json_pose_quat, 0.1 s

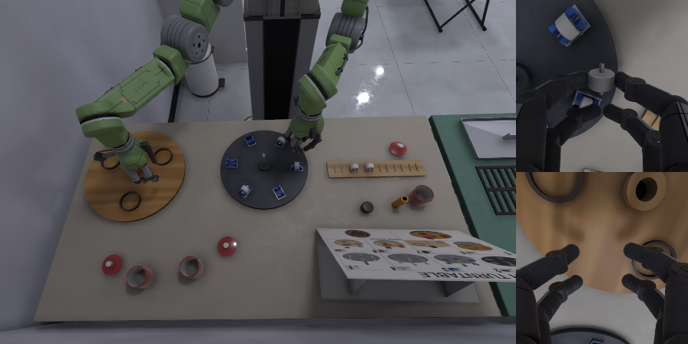R 487 -435 84, 0 0 -100, -96 -28 0, 43, tips 18 -30 147, 18 30 147, -18 29 146, -18 -30 146. L 403 46 80, 1 -3 -100, -29 96 -3, 21, tips 18 18 147, 18 -20 147, -18 -8 143, -18 9 143. Base. Camera 829 -74 774, -43 -3 -90, 0 100 -3
{"right": {"position": [0.487, -0.435, 0.084], "rotation": [0.001, -0.800, 0.600, 0.000], "gripper": 0.043, "thumb": [0.018, -0.030, 0.147], "index": [0.018, 0.030, 0.147], "middle": [-0.018, 0.029, 0.146], "ring": [-0.018, -0.030, 0.146]}, "left": {"position": [0.403, 0.046, 0.080], "rotation": [0.002, -0.145, 0.989, -0.014], "gripper": 0.021, "thumb": [0.018, 0.018, 0.147], "index": [0.018, -0.020, 0.147], "middle": [-0.018, -0.008, 0.143], "ring": [-0.018, 0.009, 0.143]}, "base": [0.000, 0.000, 0.000]}

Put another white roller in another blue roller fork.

{"right": {"gripper": 0.044, "ring": [-0.018, -0.029, 0.146]}, "left": {"position": [0.387, -0.015, 0.077], "rotation": [-0.002, -0.176, 0.984, -0.009], "gripper": 0.006, "thumb": [0.018, 0.009, 0.144], "index": [0.018, -0.007, 0.143]}}
